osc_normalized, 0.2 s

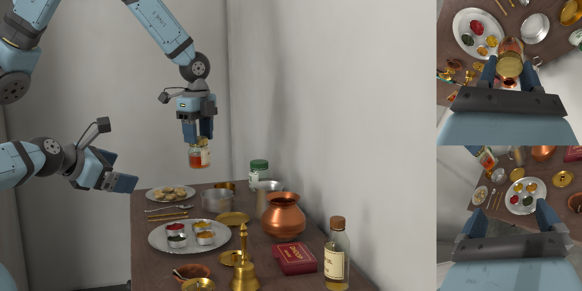R 474 262 207, 19 90 -39, 90 -32 -29, 91. L 476 538 227, 0 0 -100, 12 99 0, 46. Camera 1239 -442 507, -57 79 -24, 82 57 -4

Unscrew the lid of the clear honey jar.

[-0.078, 0.184, -0.092, 0.221, -0.204, 0.230, -0.92, -0.059, -0.177, -0.003, 0.001, -0.004, -0.667, 0.24]
